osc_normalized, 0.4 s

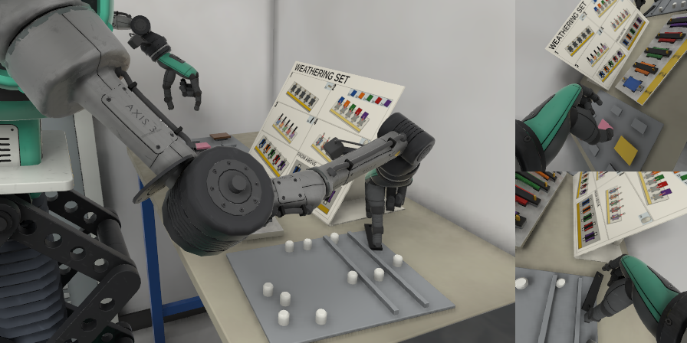R 561 -185 33, 0 0 -100, 51 86 0, 66, tips 15 -9 124, 15 100 126, 7 44 73, -10 41 65, -22 40 58. L 371 386 155, 0 0 -100, -86 50 0, 35, tips 15 -12 124, 15 -81 126, 7 -43 74, -10 -40 66, -21 -39 60. Base. Camera 65 -768 413, 39 85 -35, 91 -41 0

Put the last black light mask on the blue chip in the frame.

[0.000, -0.001, 0.028, 0.000, 0.000, 0.000, -0.38, 0.000, 0.000, 0.000, 0.000, 0.000, 0.000, 0.000, 0.000, 0.009, 0.000, 0.000, 0.000, 0.005, -0.007, 0.012, 0.000, 0.000, 0.000, 0.000, 0.000, 0.000, 0.26, 0.000, 0.000, 0.000, 0.000, 0.000, 0.000, 0.000, 0.000, 0.000, 0.000, 0.000, 0.000, 0.000, 0.000, 0.000, 0.000, 0.000, 0.000]
